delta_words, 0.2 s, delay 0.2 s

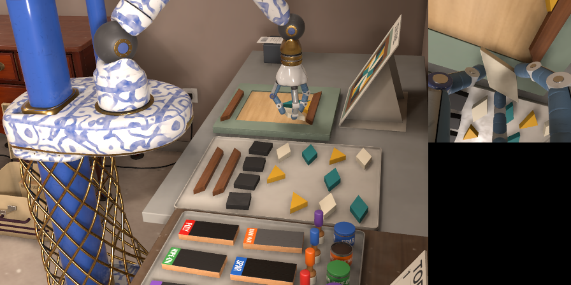R 181 721 1541, 0 100 0, 90 0 -43, 41, tips 0 -28 146, 27 15 147, -24 14 146. Base. Camera 1594, -3 46 88, 100 7 0

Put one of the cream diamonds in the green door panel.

R right 2 down 15 away 87 ccw 15 close 15t500503499i494497498m504499499
